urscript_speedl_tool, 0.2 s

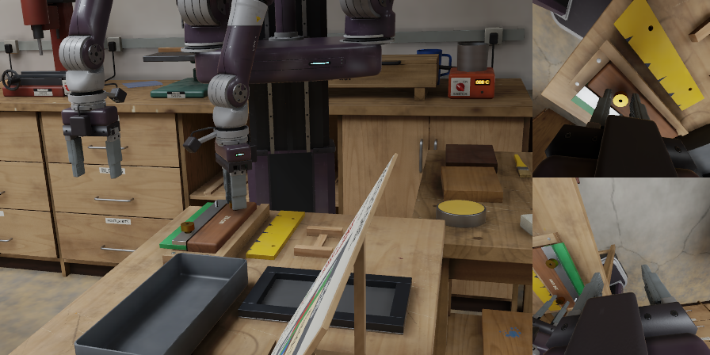R -344 329 1217, 0 100 1, -96 0 28, 70. L -81 419 1268, 0 100 0, 34 0 -94, 35. Base. Camera 478, -1 28 96, 100 5 0

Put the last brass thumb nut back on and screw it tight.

speedl(in_tool([0.000, 0.000, 0.000, 0.00, 0.00, 0.00]), a=5) # right
rq_move(64) # right
speedl(in_tool([-0.001, -0.003, 0.013, 0.00, 0.00, 0.00]), a=5) # left
rq_move(160) # left
set_base([0.000, 0.000, 0.00])
